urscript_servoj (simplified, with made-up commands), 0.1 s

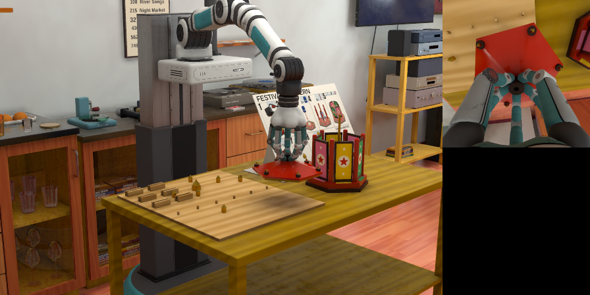R joints 17 68 51 0 60 -42, 746 -213 149, 1 0 -100, 91 42 0, 20, tips 0 -19 145, 18 -6 146, 10 15 146, -9 14 146, -17 -6 146. Torso joints 826. Base. Camera 1928 -1527 605, -73 65 -24, 67 75 0
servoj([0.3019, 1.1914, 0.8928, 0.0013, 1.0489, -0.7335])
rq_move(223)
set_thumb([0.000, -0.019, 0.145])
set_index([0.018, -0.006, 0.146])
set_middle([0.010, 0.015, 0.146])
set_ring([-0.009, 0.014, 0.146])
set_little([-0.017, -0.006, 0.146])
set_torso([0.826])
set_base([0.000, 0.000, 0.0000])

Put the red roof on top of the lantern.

servoj([0.2653, 1.0760, 0.9910, 0.0013, 1.0674, -0.7420])
rq_move(247)
set_thumb([0.000, 0.003, 0.131])
set_index([-0.014, 0.004, 0.122])
set_middle([-0.008, -0.013, 0.123])
set_ring([0.009, -0.012, 0.122])
set_little([0.013, 0.006, 0.123])
set_base([0.000, 0.000, 0.0001])
